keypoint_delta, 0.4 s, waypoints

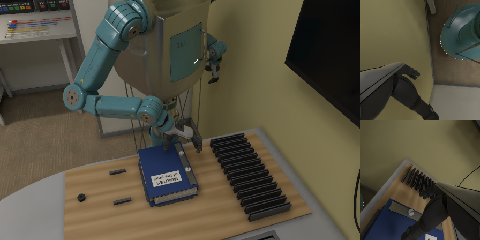R 22 737 686, 0 100 0, 100 0 2, 96, tips 16 -11 123, 23 103 125, 6 106 125. L 151 806 1314, -53 59 61, -65 -75 15, 96, tips 15 12 123, 21 -106 124, 4 -106 125. Base. Camera 1592, 1 66 75, 100 -2 0

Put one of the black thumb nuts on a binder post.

R504494490503500500494500500t500509502i501497500m500497500 L500500500500500500500500500 B500500500
